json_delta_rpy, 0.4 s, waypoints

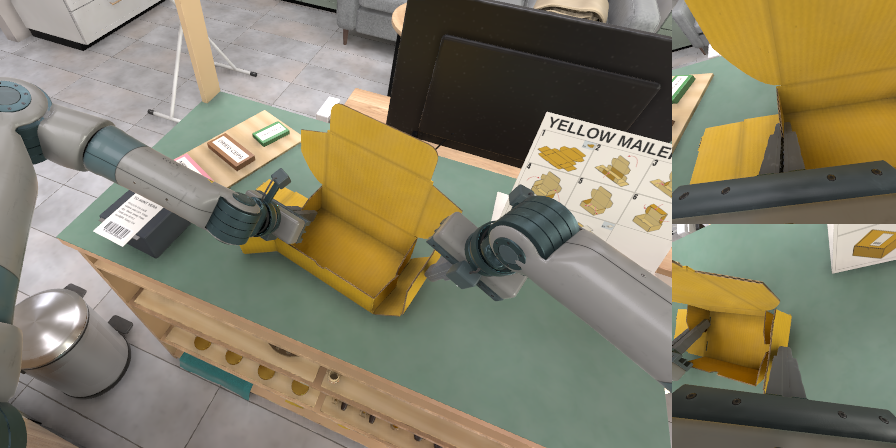R 634 -36 916, 21 32 -92, -1 -95 -33, 0. L 665 265 820, 73 -1 -68, -1 -100 0, 2. Base. Camera 247 -75 1490, 51 33 -79, 58 -81 4

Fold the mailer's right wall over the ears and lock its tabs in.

{"right": {"position": {"x": 1.6, "y": 21.7, "z": -4.9}, "rotation": {"roll": 0.5, "pitch": -0.2, "yaw": 0.1}, "grip": 0.31}, "left": {"position": {"x": 0.0, "y": -0.1, "z": -14.7}, "rotation": {"roll": 0.0, "pitch": 2.2, "yaw": -0.1}, "grip": 0.00}}
